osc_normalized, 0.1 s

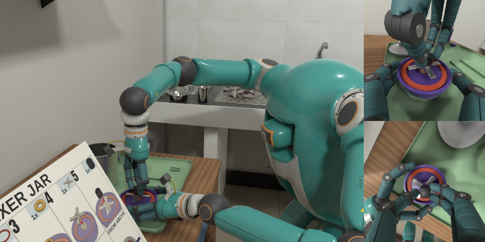R 578 51 76, 1 1 -100, 22 -97 0, 20, tips 0 -19 145, 12 19 146, -12 16 145. L 573 57 38, 61 -75 -26, -76 -64 7, 96, tips 0 58 146, 12 -56 147, -12 -54 147. Base. Camera 669 868 533, -24 -92 -32, -97 25 0

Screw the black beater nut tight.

[0.000, -0.003, -0.001, 0.001, -0.003, 0.330, 0.70, 0.000, 0.000, 0.000, 0.000, 0.000, 0.000, 0.000, 0.000, 0.000, 0.000, 0.000, 0.000, 0.000, 0.000, 0.000, -0.28, 0.000, 0.000, 0.000, 0.000, 0.000, 0.000, 0.000, 0.000, 0.000, 0.000, 0.000, 0.000]
